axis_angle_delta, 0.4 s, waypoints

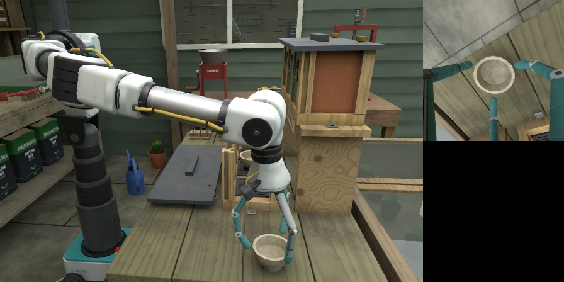R 678 -519 58, 10 0 -100, -48 88 -5, 92, tips 0 -52 200, 45 26 200, -45 27 199. Base. Camera 607 -1057 500, -10 93 -36, 100 9 -2

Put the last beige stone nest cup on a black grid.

position: 0.0 0.0 -1.9; rotation: -0.16 -0.61 -0.78 0.6; gripper: 7.3; thumb: 0.0 1.0 0.0; index: -0.9 -0.5 0.0; middle: 0.9 -0.6 0.1
